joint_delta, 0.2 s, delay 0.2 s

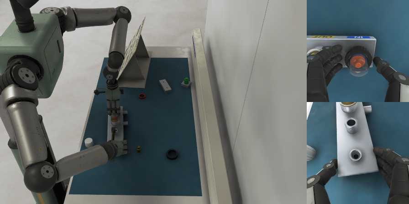R joints 39 60 -79 113 -37 3 122, 360 -104 932, -2 71 -70, 100 3 1, 76, tips 0 -50 145, 23 40 146, 0 45 146, -23 46 146. L joints 82 34 -114 127 -71 -22 94, 332 142 963, -1 1 -100, -5 100 1, 66, tips 0 42 145, 23 -41 147, 0 -41 147, -23 -41 146. Torso joints 906. Base. Camera 583 -1103 2095, -3 75 -66, 100 2 -1

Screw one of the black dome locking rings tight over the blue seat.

R499499500498500500501485t500507500i500499500m500495499r500495500 L509495485500512502724500t500500500i500500500m500500500r500500500 T501
